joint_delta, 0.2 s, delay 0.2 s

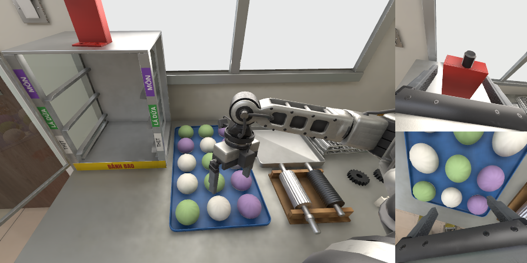R joints 43 69 -50 122 -96 93 45, 331 -272 100, -11 13 -99, 3 -99 -13, 110. L joints 92 -10 -23 51 35 -67 1, 672 -67 530, 76 -55 -34, -59 -81 0, 100. Torso joints 397. Base. Head -30 38. Camera 115 -43 503, 68 -39 -61, -50 -87 0

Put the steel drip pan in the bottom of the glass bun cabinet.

R500500500500500500501500 L485514501548500473513500 B500500500 E501500
